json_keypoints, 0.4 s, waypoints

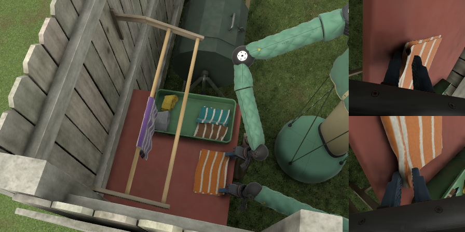R 766 121 24, 65 -30 -70, 64 -28 72, 19. L 856 308 25, 66 -29 -69, 63 -28 72, 19. Base. Camera 1044 626 1820, -2 -42 -91, -97 21 -8
{"right": {"points": [687.5, 156.7, 107.4, 753.6, 126.3, 10.0, 778.3, 115.5, 37.8]}, "left": {"points": [776.7, 343.1, 107.8, 868.0, 302.3, 38.7, 843.1, 313.4, 10.4]}, "base": [0.0, 0.0, 0.000]}

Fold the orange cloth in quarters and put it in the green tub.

{"right": {"points": [678.4, 160.5, 109.7, 743.3, 130.8, 11.0, 769.9, 119.1, 40.8]}, "left": {"points": [767.3, 347.3, 111.7, 858.8, 306.4, 42.8, 833.6, 317.5, 14.2]}, "base": [0.0, 0.0, 0.001]}
